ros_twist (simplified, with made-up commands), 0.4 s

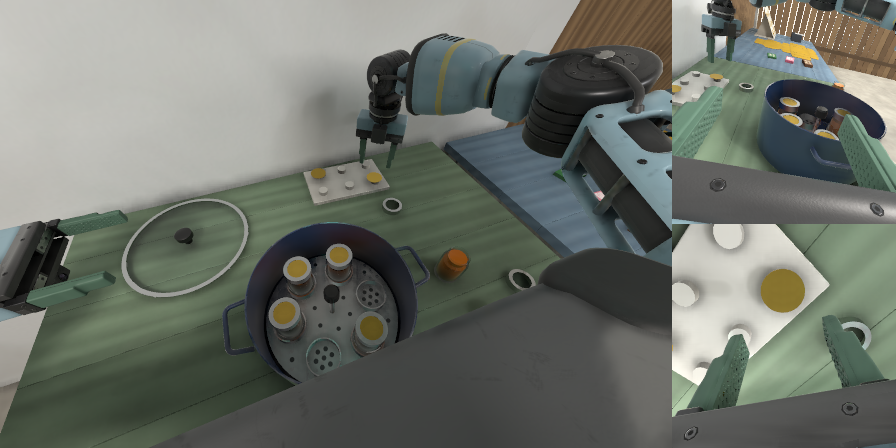R 652 -308 100, 0 1 -100, -58 -81 -1, 61. L 461 203 224, 1 -100 -1, -100 -1 -1, 95. Base. Camera 188 -26 497, 58 -21 -78, -34 -94 0

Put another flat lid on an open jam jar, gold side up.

right_twist: {linear: {x: 0.023, y: -0.025, z: -0.101}, angular: {x: 0.00, y: 0.00, z: 0.06}}
right_gripper: {position: 0.061}
left_twist: {linear: {x: 0.000, y: 0.000, z: 0.000}, angular: {x: 0.00, y: 0.00, z: 0.00}}
left_gripper: {position: 0.095}
cmd_vel: {linear: {x: 0.000, y: 0.000}, angular: {z: 0.000}}
